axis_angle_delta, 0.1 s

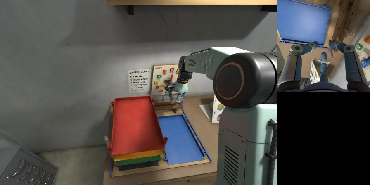R 512 -104 228, 1 0 -100, 94 -35 1, 32, tips 0 -24 146, 21 12 147, -21 12 146. Base. Head -8 40. Camera 58 199 710, 75 -10 -65, -13 -99 0

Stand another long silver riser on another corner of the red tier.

position: 2.9 -4.5 -1.8; rotation: -0.72 -0.69 0.00 0.5; gripper: 3.3; thumb: 0.0 0.1 0.0; index: 0.0 0.0 0.0; middle: 0.0 0.0 0.0
base: 0.0 0.0 0.0
